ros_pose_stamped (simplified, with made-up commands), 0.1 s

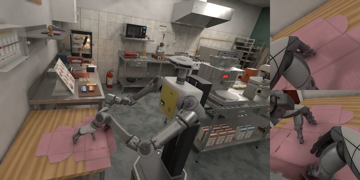R 596 -83 51, -15 66 -74, 99 8 -14, 30, tips 15 28 134, 25 74 136, 7 74 136, -11 75 131. L 734 1 16, 3 -13 -99, -100 0 -3, 104, tips 8 13 132, 24 -109 136, 7 -114 133, -11 -116 130. Base. Camera 731 831 785, -33 -85 -40, -94 31 13
right_pose: {position: {x: 0.5960, y: -0.0826, z: 0.0512}, orientation: {x: -0.651, y: -0.667, z: -0.195, w: 0.306}}
right_gripper: {position: 0.0299}
right_thumb: {thumb_x: 0.0148, thumb_y: 0.0278, thumb_z: 0.1340}
right_index: {index_x: 0.0249, index_y: 0.0737, index_z: 0.1356}
right_middle: {middle_x: 0.0065, middle_y: 0.0740, middle_z: 0.1355}
right_ring: {ring_x: -0.0110, ring_y: 0.0745, ring_z: 0.1312}
left_pose: {position: {x: 0.7337, y: 0.0006, z: 0.0157}, orientation: {x: 0.703, y: -0.708, z: 0.055, w: 0.035}}
left_gripper: {position: 0.1037}
left_thumb: {thumb_x: 0.0084, thumb_y: 0.0130, thumb_z: 0.1316}
left_index: {index_x: 0.0245, index_y: -0.1086, index_z: 0.1360}
left_middle: {middle_x: 0.0067, middle_y: -0.1138, middle_z: 0.1327}
left_ring: {ring_x: -0.0111, ring_y: -0.1157, ring_z: 0.1300}
base: {forward: 0.0000, left: 0.0000, turn_left: 0.000}

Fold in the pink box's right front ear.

right_pose: {position: {x: 0.5974, y: -0.0824, z: 0.0498}, orientation: {x: -0.651, y: -0.666, z: -0.195, w: 0.307}}
right_gripper: {position: 0.0312}
right_thumb: {thumb_x: 0.0149, thumb_y: 0.0269, thumb_z: 0.1341}
right_index: {index_x: 0.0250, index_y: 0.0739, index_z: 0.1356}
right_middle: {middle_x: 0.0065, middle_y: 0.0741, middle_z: 0.1357}
left_pose: {position: {x: 0.7319, y: 0.0017, z: -0.0021}, orientation: {x: 0.703, y: -0.708, z: 0.047, w: 0.048}}
left_gripper: {position: 0.1034}
left_thumb: {thumb_x: 0.0084, thumb_y: 0.0116, thumb_z: 0.1320}
left_index: {index_x: 0.0245, index_y: -0.1135, index_z: 0.1345}
left_middle: {middle_x: 0.0068, middle_y: -0.1144, middle_z: 0.1346}
left_ring: {ring_x: -0.0111, ring_y: -0.1160, ring_z: 0.1300}
base: {forward: 0.0000, left: 0.0001, turn_left: 0.000}
